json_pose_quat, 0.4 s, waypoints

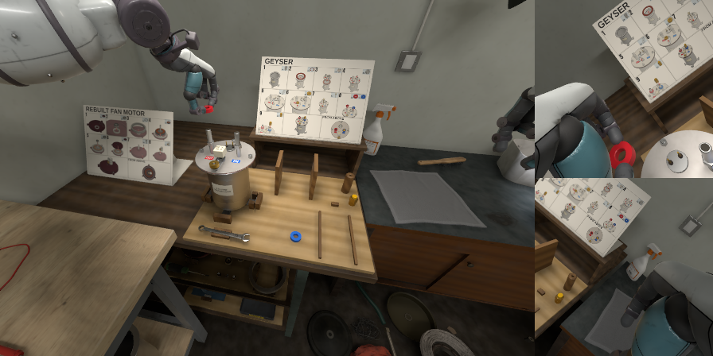R 635 -385 372, 0 0 -100, 98 20 0, 20, tips 21 30 153, 23 86 155, 9 54 93. L 763 299 350, 1 0 -100, -100 10 -1, 15, tips 25 -33 133, 26 -82 135, 9 -56 79. Base. Head 11 40. Camera 228 16 575, 76 14 -64, 19 -98 0
{"right": {"position": [0.635, -0.385, 0.372], "rotation": [0.000, -0.633, -0.774, -0.002], "gripper": 0.020, "thumb": [0.021, 0.030, 0.153], "index": [0.023, 0.086, 0.155], "middle": [0.009, 0.054, 0.093]}, "left": {"position": [0.763, 0.299, 0.350], "rotation": [0.005, -0.671, 0.741, -0.002], "gripper": 0.015, "thumb": [0.025, -0.033, 0.133], "index": [0.026, -0.082, 0.135], "middle": [0.009, -0.056, 0.079]}, "base": [0.000, 0.000, 0.000], "head": [0.189, 0.694]}

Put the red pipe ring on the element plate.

{"right": {"index": [0.022, 0.086, 0.155], "middle": [0.009, 0.055, 0.093]}, "left": {"position": [0.733, 0.294, 0.320], "rotation": [0.004, -0.702, 0.712, -0.002], "gripper": 0.000, "thumb": [0.024, -0.037, 0.131], "index": [0.027, -0.076, 0.133]}}
